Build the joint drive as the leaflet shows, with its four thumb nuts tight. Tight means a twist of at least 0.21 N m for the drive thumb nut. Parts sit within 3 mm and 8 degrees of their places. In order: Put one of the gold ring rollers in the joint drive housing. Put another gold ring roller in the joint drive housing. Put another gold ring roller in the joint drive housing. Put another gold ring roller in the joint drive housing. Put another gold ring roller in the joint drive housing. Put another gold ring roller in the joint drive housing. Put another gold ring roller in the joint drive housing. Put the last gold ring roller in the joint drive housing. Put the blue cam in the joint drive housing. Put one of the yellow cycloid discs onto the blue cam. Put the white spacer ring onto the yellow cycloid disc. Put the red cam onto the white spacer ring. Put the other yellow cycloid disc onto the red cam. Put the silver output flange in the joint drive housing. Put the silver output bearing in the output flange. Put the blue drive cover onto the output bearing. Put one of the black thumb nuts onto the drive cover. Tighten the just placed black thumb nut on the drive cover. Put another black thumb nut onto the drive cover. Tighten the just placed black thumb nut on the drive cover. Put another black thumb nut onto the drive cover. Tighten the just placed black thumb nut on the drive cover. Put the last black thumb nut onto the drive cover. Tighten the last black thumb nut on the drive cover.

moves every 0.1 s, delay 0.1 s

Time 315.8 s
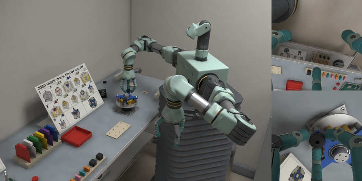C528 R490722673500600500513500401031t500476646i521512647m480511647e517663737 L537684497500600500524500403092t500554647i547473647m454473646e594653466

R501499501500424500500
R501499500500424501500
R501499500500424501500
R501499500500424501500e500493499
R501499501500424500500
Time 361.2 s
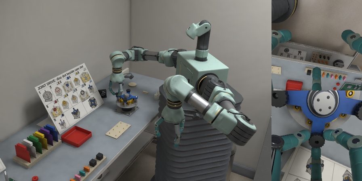C528 R473722660500600500458500409027t500479646i518511647m481510647e501678722 L537684497500600500524500403092t500554647i547473647m454473646e594653466

R500498500500428500500t500498500
R501498500500427500500t500499500i502501500
R501498500500427500500t500499500i502501500m499501500
R501499501500427500500
R501499501500427500500
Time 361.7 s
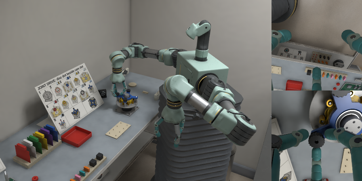C528 R473722659500600500553500415033t500476646i521512647m479512647e501672723 L537684497500600500524500403092t500554647i547473647m454473646e594653466

R501499501500427500500
R501499500500427500500
R501499500500427500500
R501499500500427500500
R501498501500427500500
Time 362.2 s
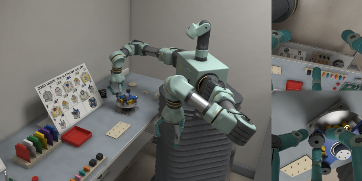C528 R473722659500600500600500509034t500475646i522512647m479512647e501666723 L537684497500600500524500403092t500554647i547473647m454473646e594653466

R501498501500427500500
R501498501500427500500
R501499500500427500500
R501499500500427500500
R500499500500427500500
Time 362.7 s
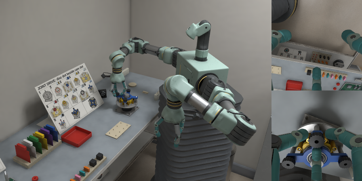C528 R473722660500600500554499584034t500475646i522512647m479512647e501663724 L537684497500600500524500403092t500554647i547473647m454473646e594653466

R501499501500427500500
R501499501500427500500
R501499501500427500500
R501499501500427500500
R501498500500427500500
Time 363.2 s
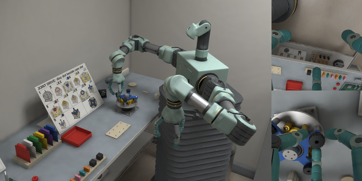C528 R473722660500600500458500591034t500475646i522512647m479512647e501659724 L537684497500600500524500403092t500554647i547473647m454473646e594653466

R501499500500427500500
R501499500500427500500
R501499501500427500500
R500499501500431500500t500503500i496498500m504498500
R500498501500449500500t500504500i495498500m505497500
